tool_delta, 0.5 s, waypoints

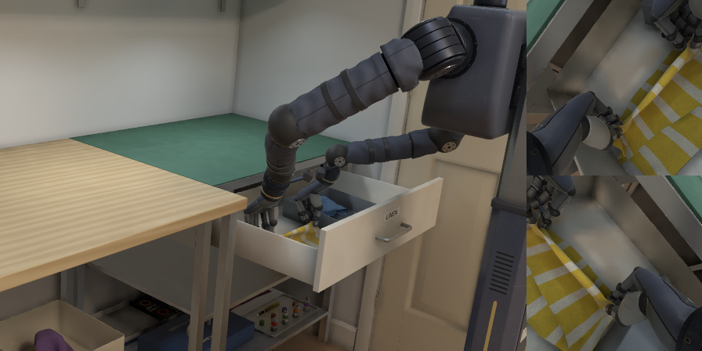R 207 686 1879, 22 97 -11, -87 25 42, 0, tips 15 33 123, 21 46 124, 6 47 125, -13 47 122, -27 49 109. L 73 684 1719, 14 97 -20, 55 -25 -80, 0, tips 15 -36 123, 22 -49 125, 3 -45 124, -13 -47 121, -27 -49 109. Base. Camera 1336, 3 28 96, 100 -9 0

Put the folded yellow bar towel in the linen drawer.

R498510514504499500500t504535483i498482490m499489494 L498490515497500500500t505467483i496521489m502507495r500499500l500500500 B500500500
